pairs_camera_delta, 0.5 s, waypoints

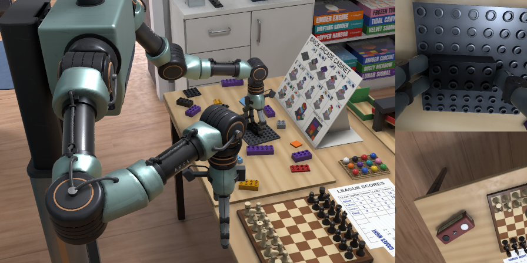R 56 186 1153, 3 84 54, 0 -54 84, 126, tips 0 -75 146, 12 74 147, -12 74 147. L 216 -23 1995, 4 84 55, 40 49 -78, 63, tips 0 41 145, 12 -39 147, -12 -39 147. Base. Camera 1107, -3 -84 -54

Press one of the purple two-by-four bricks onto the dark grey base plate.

R: position x=+0 y=+0 z=+0 rotation rx=+0.0 ry=+0.1 rz=-0.1 | L: position x=-32 y=-42 z=-3 rotation rx=+0.1 ry=+5.9 rz=+4.1 grip=+10 thumb thumb_x=+0 thumb_y=+5 thumb_z=+0 index index_x=+0 index_y=-6 index_z=+0 middle middle_x=+0 middle_y=-6 middle_z=+0 | base forward=+0 left=+0 turn_left=+0.0
